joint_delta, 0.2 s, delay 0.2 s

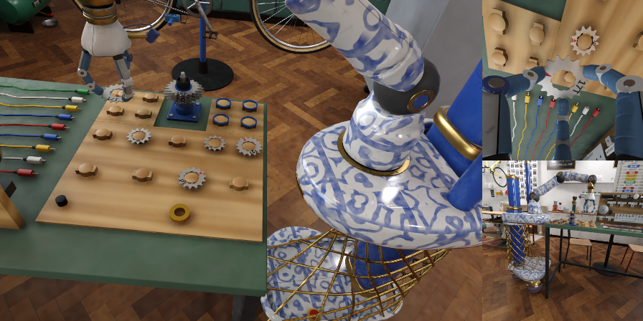R joints -3 50 -39 64 30 75 -99, 621 -160 986, 1 1 -100, 40 92 1, 55, tips 0 -33 147, 33 19 147, -30 18 147. Torso joints 531. Base. Camera 460 484 1401, -15 -69 -71, -99 13 8

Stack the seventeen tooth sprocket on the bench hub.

R503378487692450434344485t500509497i487493497m512493496
